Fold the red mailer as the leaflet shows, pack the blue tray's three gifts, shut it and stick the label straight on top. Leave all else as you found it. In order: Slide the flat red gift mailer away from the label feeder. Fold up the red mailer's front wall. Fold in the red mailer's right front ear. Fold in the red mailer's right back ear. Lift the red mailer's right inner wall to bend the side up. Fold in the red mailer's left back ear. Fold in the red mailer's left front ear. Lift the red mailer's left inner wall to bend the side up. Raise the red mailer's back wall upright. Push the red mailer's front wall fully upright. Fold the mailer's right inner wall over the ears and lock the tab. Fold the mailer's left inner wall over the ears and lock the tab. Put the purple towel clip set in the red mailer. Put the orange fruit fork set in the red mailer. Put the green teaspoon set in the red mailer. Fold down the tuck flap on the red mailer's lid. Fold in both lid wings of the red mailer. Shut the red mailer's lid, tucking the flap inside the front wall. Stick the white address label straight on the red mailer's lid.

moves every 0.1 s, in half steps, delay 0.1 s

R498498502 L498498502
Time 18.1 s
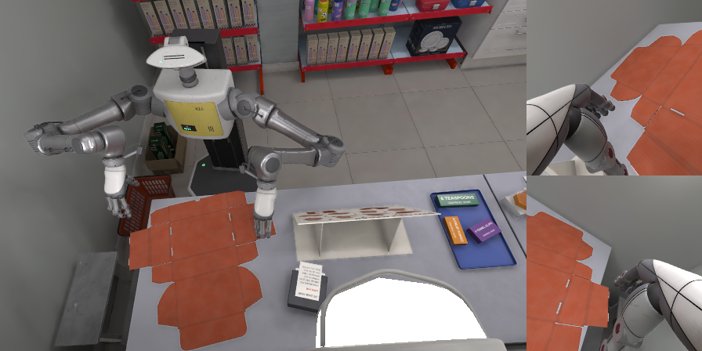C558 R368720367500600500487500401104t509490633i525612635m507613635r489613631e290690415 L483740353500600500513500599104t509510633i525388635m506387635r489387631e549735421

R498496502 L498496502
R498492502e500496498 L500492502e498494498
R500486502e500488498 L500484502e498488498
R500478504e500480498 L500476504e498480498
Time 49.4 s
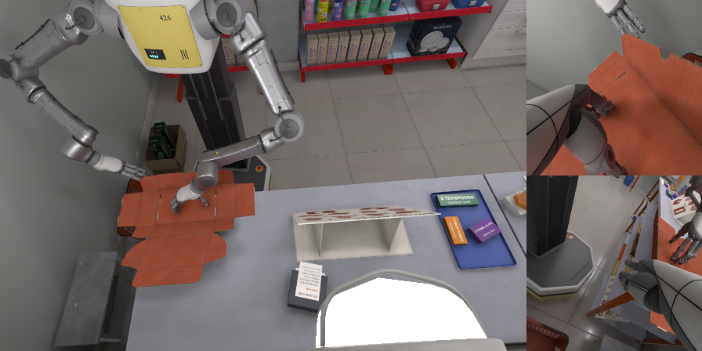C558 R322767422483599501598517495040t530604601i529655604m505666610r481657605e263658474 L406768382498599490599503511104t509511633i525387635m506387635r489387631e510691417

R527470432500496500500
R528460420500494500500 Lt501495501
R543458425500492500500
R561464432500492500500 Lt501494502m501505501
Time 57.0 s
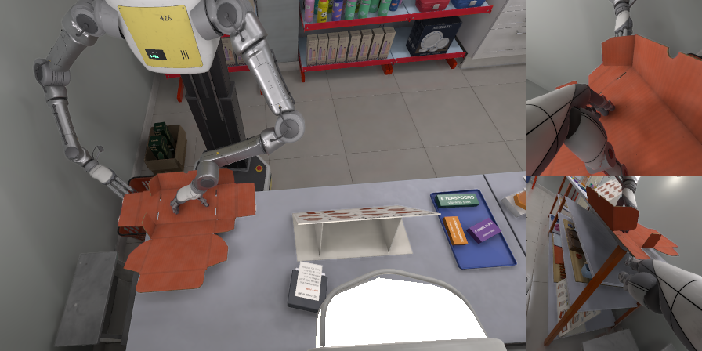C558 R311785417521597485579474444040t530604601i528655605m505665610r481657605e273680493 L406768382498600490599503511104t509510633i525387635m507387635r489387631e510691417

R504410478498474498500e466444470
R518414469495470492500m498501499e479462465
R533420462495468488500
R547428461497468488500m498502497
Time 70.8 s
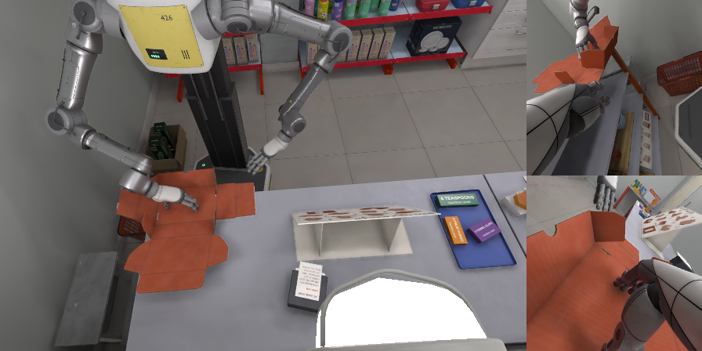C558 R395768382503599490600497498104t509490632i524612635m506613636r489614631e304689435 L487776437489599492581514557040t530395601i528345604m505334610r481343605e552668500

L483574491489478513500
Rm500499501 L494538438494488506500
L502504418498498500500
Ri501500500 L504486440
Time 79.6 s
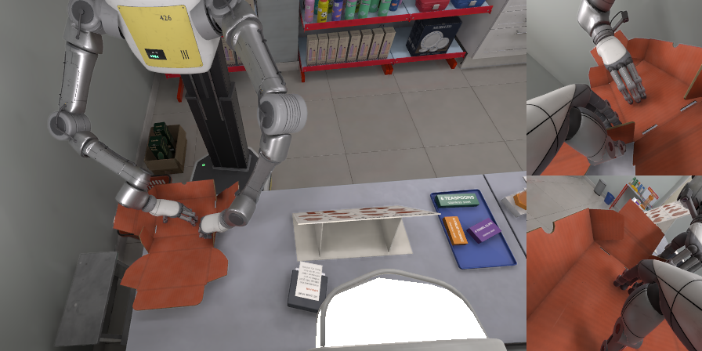C558 R396768367503599490600496498104t509489633i525612634m507616635r488614631e311686427 L436756350491600504599509507018t516466634i525433635m506432636r489431631e503638382

Rt501510503 Lt501495500i500505500m500506500r500505500
Rm499493502 Lt501495500i500505500m500506499
Rt501511503m499492502 Lt501496500i500505500m500506499r500505500
Lt501496500i500505500m500506500r500505500
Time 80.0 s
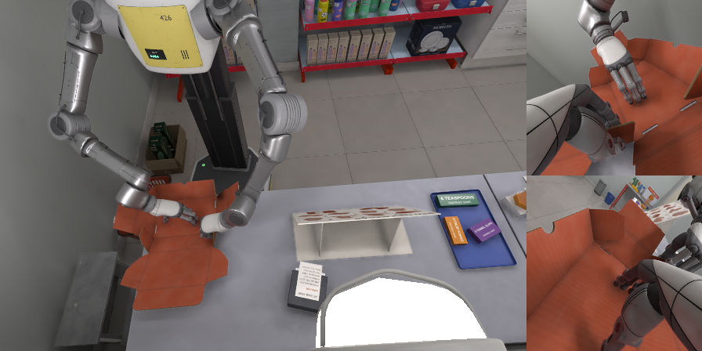C558 R396768367503599490600497498104t509489633i525612634m507616635r488614631e312686427 L436756350491600504599509507007t517461634i525438636m506438635r489436631e503638382

Rm499491502 Lt501496500i500505500r500505500
Lt500500499i500504500m501500500r500505500
Rt502512503i501499500m499490502 Lt501492497i499503498m500501498r500506500
Ri501498501 Lt502484494i499506496m500504497r500502499
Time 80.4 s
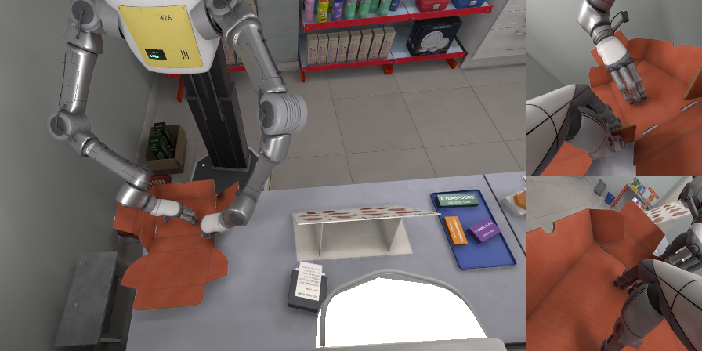C558 R396768367503599490600497498104t509489633i525612634m507616635r488614631e312686427 L436756350491600504599509507002t517460634i525443636m507441636r489441632e503638382

Ri500496501m498489502 Lt502479492i498508495m499505497r500505498
Ri500495501 L499500512492500499500t502481493i499508497r500506497
Ri500495501m498488502 L494500530480498495500t501483493r500505498
Rt502514504i500494502 L493502545472498494500t501483494m500505498r500505498
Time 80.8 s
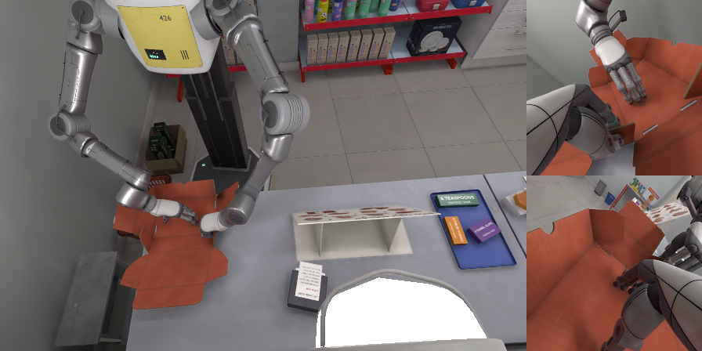C558 R396768367503599490600497499104t509488632i525610635m506614635r488614631e312686427 L435756350492600500599508507000t517458634i524444634m506442635r489441632e504639382

Ri500492502m499489502 L493506549467500492500t501483493
Ri500493502 L495512544467500492500t501482493r500503499
Ri499493502m500492502 L495518542468498494500t501482493r500502499
L495522540468498494500t501482493m500503499
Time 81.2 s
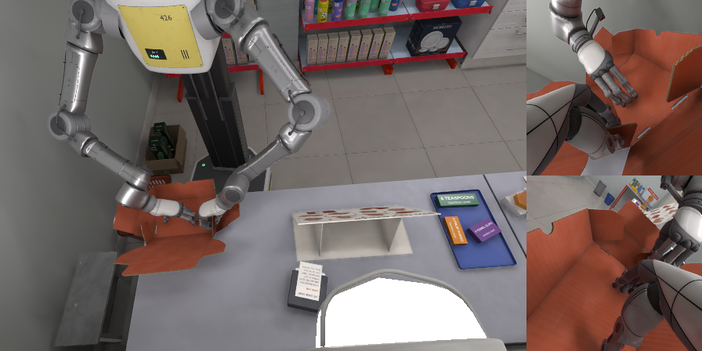C558 R396768367504599490600496498102t509490633i525607636m505609636r488614631e311686427 L434756358497597476600504505000t517458634i525444635m506443634r489443631e523655398

Rt502513503i499494501m500496501 L495528538468498494500t501482493r500501500
Rm501498501 L495534536468496494500t501482493i498508496
Ri499496500m501498501 L494536534468496494500t501482493
Rm501499501 L498530524476498496500t501483493
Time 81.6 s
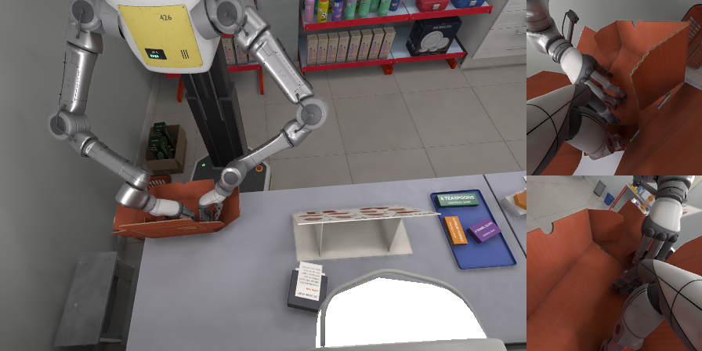C558 R396768367504599490600496498101t509490633i525606636m505608636r488614631e312686427 L433761364502589454600501506000t517458634i525444635m507443634r489442631e528676417

Rm501500501 Lt501483493
Ri500495501m501501501 L500510506t500483493
Rm501502501 L500508504502498500500t500483493i498509496
Ri500494502m501503501 Lt500483493
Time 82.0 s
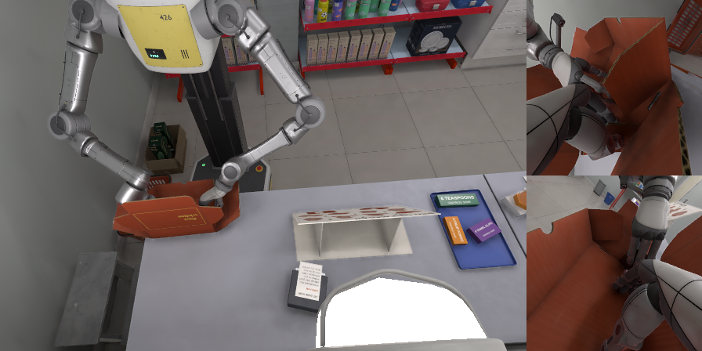C558 R396767367504599490600496498100t509491633i524606636m506608636r488614631e312686427 L432763365503584446600500506000t517457633i524443635m507443634r489443631e527685426

Rt502511503i499493502 Lt500483494
Rm501501500r500499500 Lt500483494
R500490504t501508501i500496500m500498499r500496500 Lt500483494
R500448506t501509500i500496499m500494499r500492500 Lt500483493
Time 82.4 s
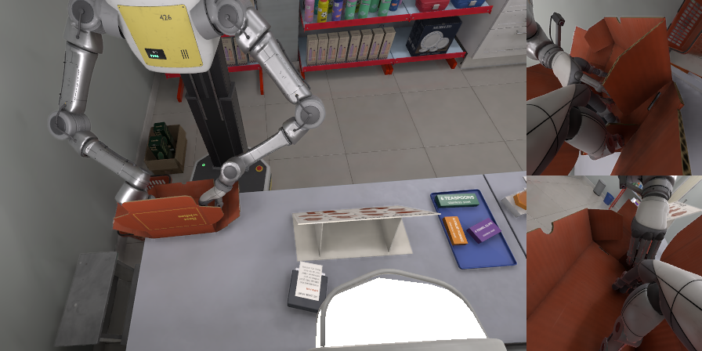C558 R396767367504599490600496498099t509492634i524605637m506609636r488613631e311686427 L432763365504584446600500507000t517458634i524443634m507443634r489443631e527685426

R502410504t501508499i501495498m500491499r500490500 Lt500483493m500502500
R499396508500500500500t501506499i501495498m500490500r500490500 Lt500483493
R500412522500502496500t501508500i501492499m500489500r500490500 Lt500483493
R501440542497504490500t502510500i500491500m500489500r500489500 Lt499483493
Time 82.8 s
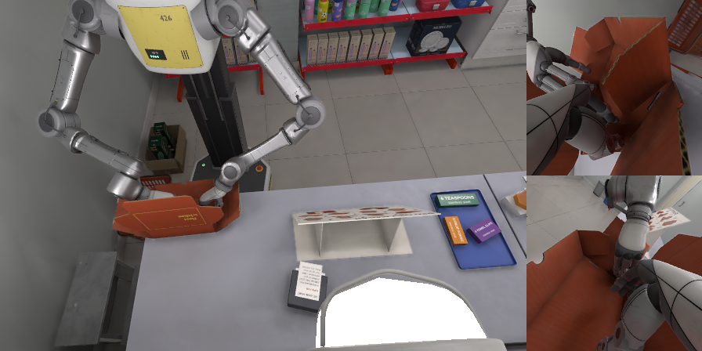C558 R396750368503599490600497498077t511504634i525596635m506599635r488601631e305681426 L432763365504584446600500507000t517457633i524443634m507443634r489443631e528685426

R501468568493508484500t502511500i500490500m500489500r500489500 Lt499483493
R500484590490512479500t502510500i500489500m500489500r500489500 Lt499483493
R501492602488514473500t502510500i500489500m500489500r500489500 Lt499483494
R503494606488514473500t502509500i500489500m500489500r500489500 Lt499483494
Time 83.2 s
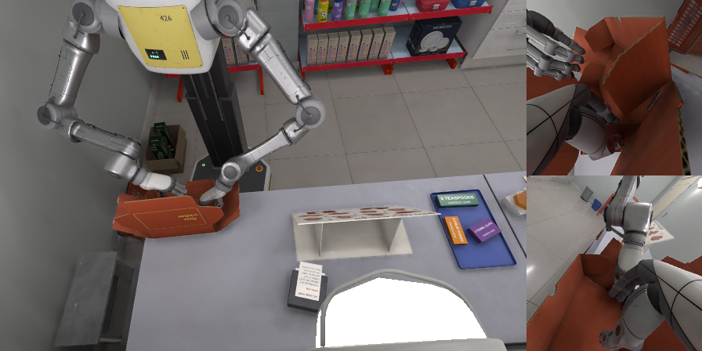C558 R397743383514598484598484492052t513516634i525584635m506584635r489587631e296685439 L432763365504584446600500507000t517457633i524443634m507443634r489443631e528685426

R507498606488514473500t501509500i500495500m500495500r500489500 Lt499483494
R511504601486514471500t501503500i500495500m500495500r500495500 Lt499483493
R522516589484512471500t500502500m500497500r500496500 Lt499483493
R531528574482510471500t500503500 Lt499483493
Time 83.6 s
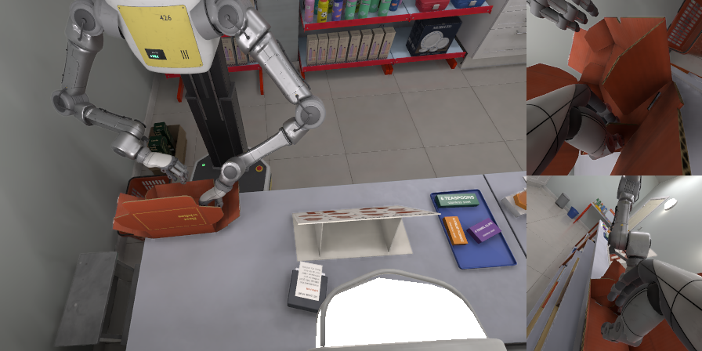C558 R399743403531591472592464485035t514525634i525575635m506576635r489576631e291696468 L432763365504584446600500507000t517457633i524443635m507443634r489443631e527685426

R540536561482508469500t500508498i499496499m500498499 Lt498483493
R542542557480508469500t502522494i499488497m500494498 Lt498483493
R544542553480508471500t500500501i500501500m500500501 Lt498483493
R544542553480508471500t499503500i500498500m500499500 Lt498483493
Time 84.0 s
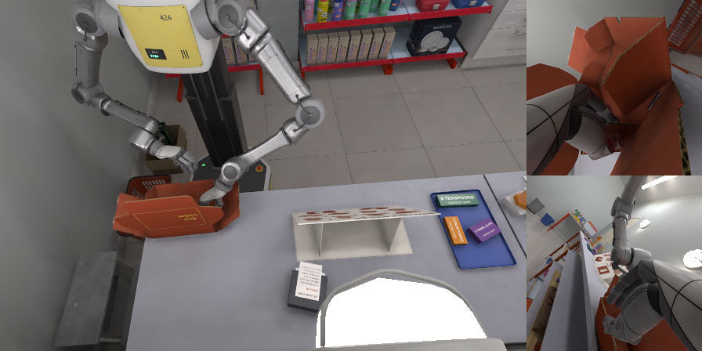C558 R408750415547578458581443486015t517538631i524567634m506571634r489575631e297703490 L432763365504584446600500507000t517457633i524443635m507443634r489443631e527685426

R533530540486506479500t498489503i501507502m500503501 Lt498483493
R513516519493502490500 Lt498483493
Lt498483494
R500500500500500500500 Lt498483494
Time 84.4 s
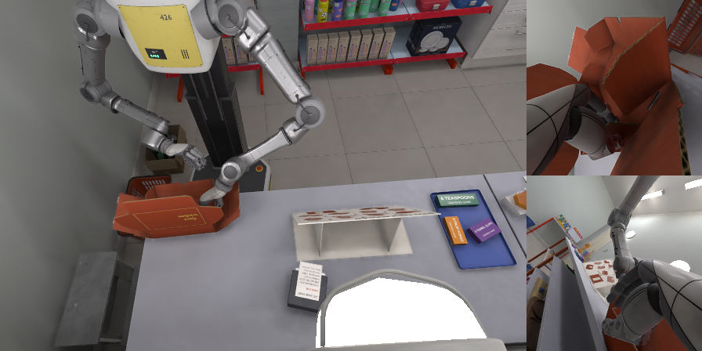C558 R414755421555568450573433489028t515529634i525573635m506573635r489575631e302706496 L432763365504584446600500507000t517457633i524443635m507443634r489442631e527685426

Lt498483493
Lt497483493
R500524500498500498500 Lt499473487i498515493m499506498r500503499
R498562498496498498500 Lt501467482i497519490m499508496r500504499
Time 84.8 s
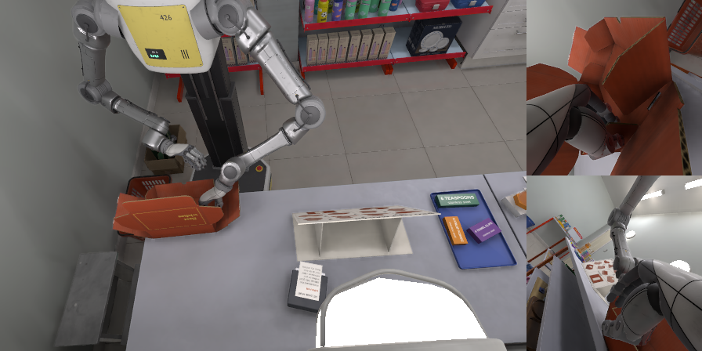C558 R414755421555567450573433489029t515528634i525573636m506574635r489575631e302706496 L432763365504584446600500507000t517457633i524443635m507443634r489443631e527685426

R497574488496496498500 Lt501466482m499509496
R498556476496498498500 Lt500466482
R501528464500500500500 Lt500467482i496520490
R505506456504500504500 Lt500467482r500504498
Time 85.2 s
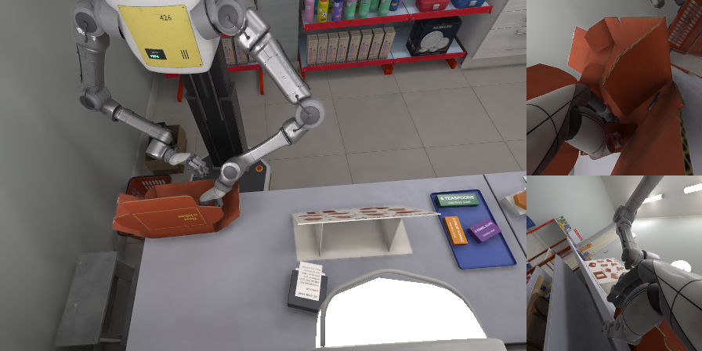C558 R414768417556565449572431492029t515528634i525573636m506574635r489575631e304707486 L432763365504584446600500507000t518456633i524443634m506443634r489443631e527685426

R505488458515502509500 Lt500467482
R504474468523504512500 Lt500467482i495519490
R502466478527504514500 Lt500467482r500503499
R503466482529502516500 Lt500467482
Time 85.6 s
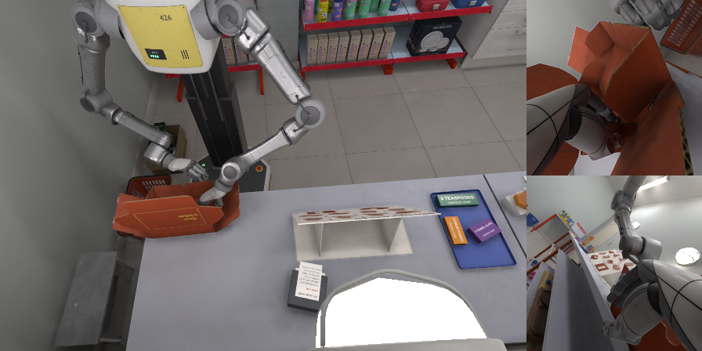C558 R414765410551574457576437482029t515528634i525573636m506574635r489574631e306708482 L432763365504584446600500507000t518456633i525443634m506443634r489443631e527685426

R503470480529502518500e525516510 Lt500467483
R502474478529504518500 Lt500467483i496520490
R502476474529502516500 Lt499467483
R502478468529502516500 Lt499467483
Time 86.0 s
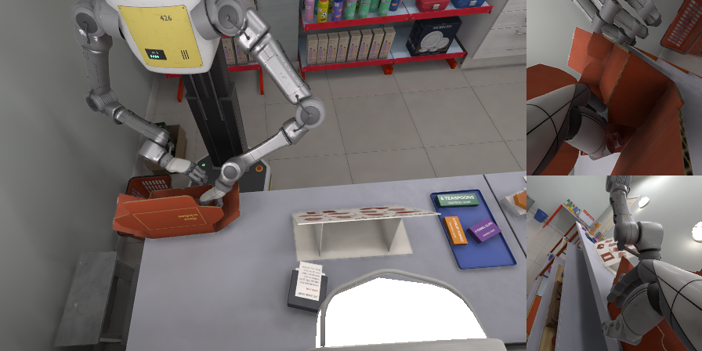C558 R414760406541587473582452469029t515528634i525573636m506574635r489573631e310711484 L432763365504584446600500507000t518456633i524443635m506443634r488443631e527685426

R502484474523502512500 L500508504492500499500t499467482
R501492488r500502501 L500510506476500498500t499467482
R502496498502500502500r499505501 L499510512464498499500t499467482i498521489
L499512512460498499500t499467483
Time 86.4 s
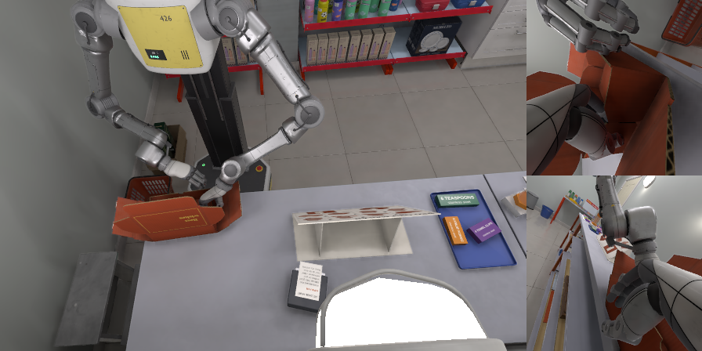C558 R414758402534593485585463463029t515528634i525573636m506574635r489570631e313711478 L432763365504578437600500507000t518456633i523443635m506443634r488444631e527689431

Rr499506501 L499512510460498497500t498467483r500504499
Rr499506501 L499512510460498497500t498467483
Rr499507501 L501514510470498496500t498467483
L503512508484500497500t498467483i498520490r501505498
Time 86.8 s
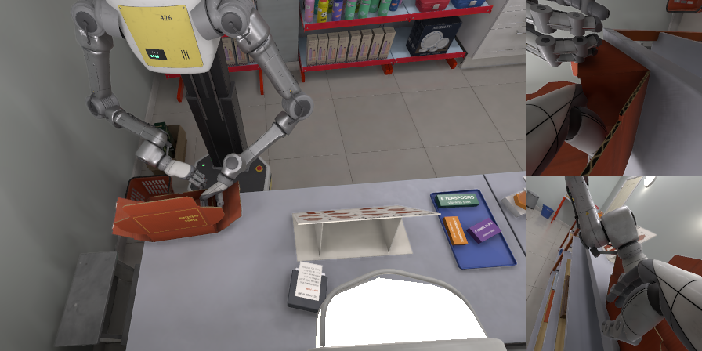C558 R414758402534593485585463463029t515528634i525573636m506574635r489572631e313711478 L432763365506558419600501508000t517457633i523444634m506443635r488443632e519705455

Lt504466482i498518491m500509494r501506497
Rr499505501 Lt504466482
L500510506t504466482
R493494517 Lt504466482m500509495
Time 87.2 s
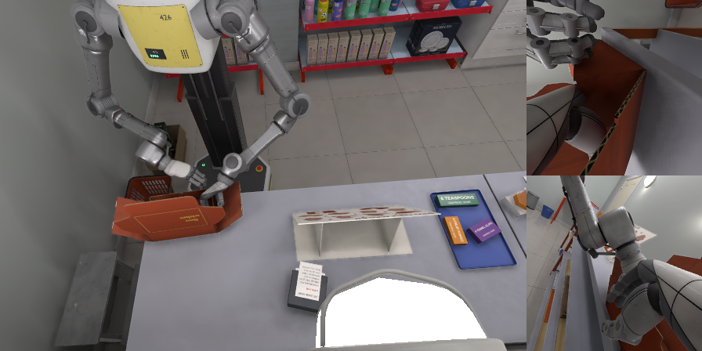C558 R414758402534593485585463463029t515528634i525573636m506574635r489575631e313711477 L432763365507557418600500508000t517456633i524444634m506443635r489444631e517706458

R477486546r499504501 Lt504466482
R448484554498500498500r500499500 Lt504466482
R416488532498500494500r501496499 Lt504466482
R396492505497500492500 Lt504466482
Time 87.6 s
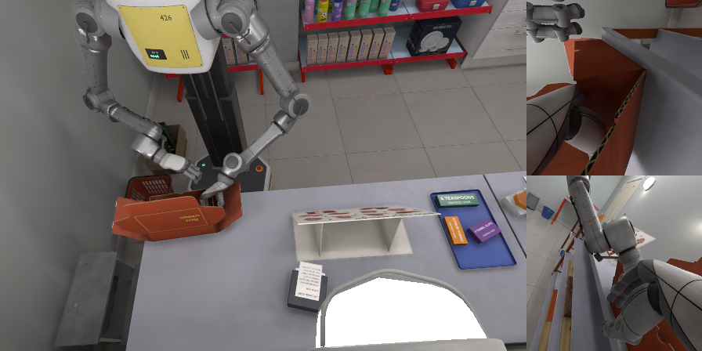C558 R407755410535592484585461463029t515528634i525573636m506574635r488578632e308709485 L432763365507557418600500508000t517456633i524444634m507443635r489444631e517707459

R391496492497498490500 Lt504466482
R393496487497498490500r500499500 Lt504466482
R393496487497500492500 Lt504466482
R403494489497500492500 Lt504466482
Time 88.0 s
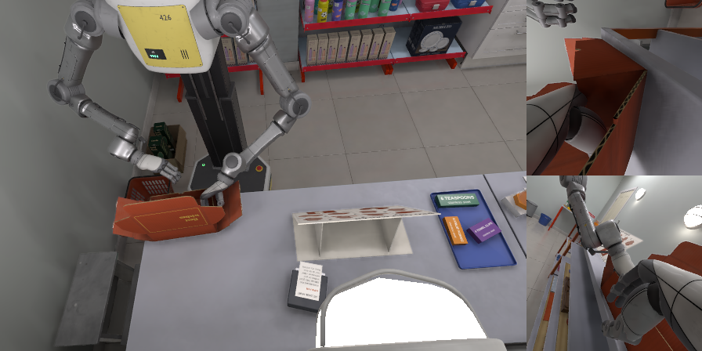C558 R384754409541589482582455465029t515528634i525573636m506574635r489575631e285692481 L432763366507557418600500508000t517457633i524444634m507443635r489444631e517707459

R417496488498500494500 Lt504466482
R421498486498500496500e457368377 Lt504466482
R415496488498500496500e477390403 Lt504466482
R405494491497498492500e485412435 Lt504466482
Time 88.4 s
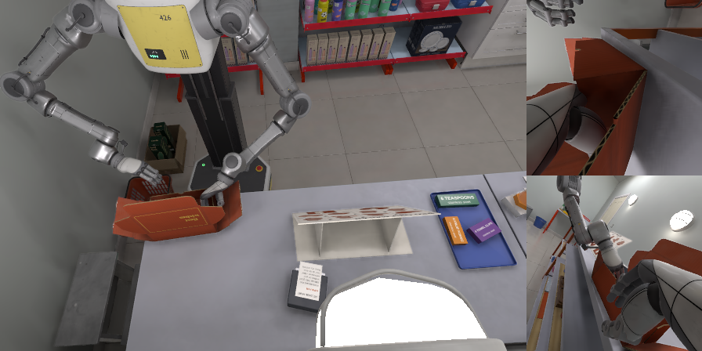C558 R366753406545587479580450465030t515528634i525573636m506574635r489575631e270665460 L432763366507557418600500508000t517457633i524444634m507443635r489444631e518706459

R397494489497498492500e491436461 Lt504466482
R395496487497498492500e492452478 Lt504466482
R402498475497500490500e501476480 Lt504466482
R409502458495502486500 Lt504466482
